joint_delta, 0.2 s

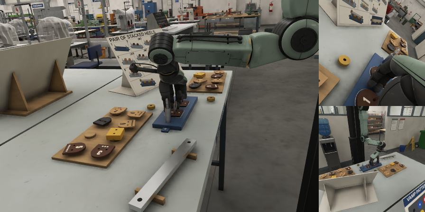R joints 3 -6 100 -37 -100 95, 409 -140 36, -1 1 -100, -23 -97 -1, 58, tips 20 17 149, 31 94 150, 8 95 150, -13 48 78. Torso joints 830. Base. Camera 370 649 368, 10 -92 -38, -99 -7 -7

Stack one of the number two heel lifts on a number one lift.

R500500502500500497500t500500500i500501500m500500500r500500501
